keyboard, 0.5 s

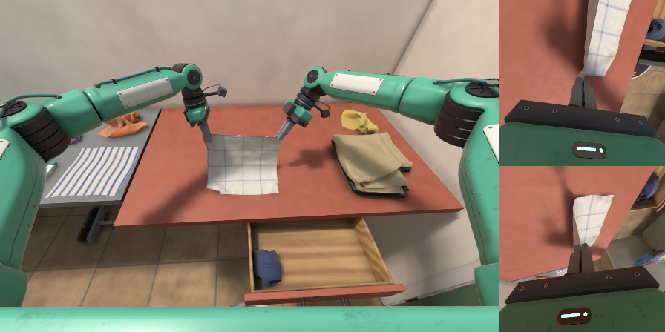R 111 462 556, -52 81 -28, 25 -17 -95, 2. L -147 465 549, 18 97 -16, 2 -17 -99, 2. Base. Head 0 48. Camera 1443, 0 75 66, 100 0 0

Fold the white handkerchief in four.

R> a2 f26 w34 k2 z2 L> a2 f26 w35 k2 x1
